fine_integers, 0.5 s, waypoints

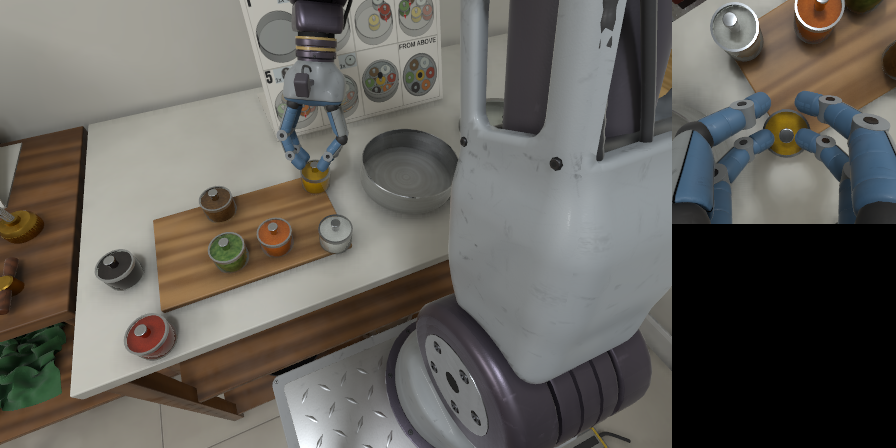R 687 52 92, -38 22 -90, 50 87 -1, 19, tips 18 -18 146, 18 17 146, -18 17 145, -18 -17 146. Camera 304 163 472, 53 -21 -82, -37 -93 0
68705,5176,9230,-7017,-26020,-1556,1878,1842,-1780,14576,1842,1698,14561,-1842,1745,14542,-1842,-1722,14563

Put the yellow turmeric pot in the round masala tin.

68755,5342,7547,-7016,-26034,-1559,2316,1842,-1966,14668,1842,1950,14650,-1842,1911,14648,-1842,-1964,14652
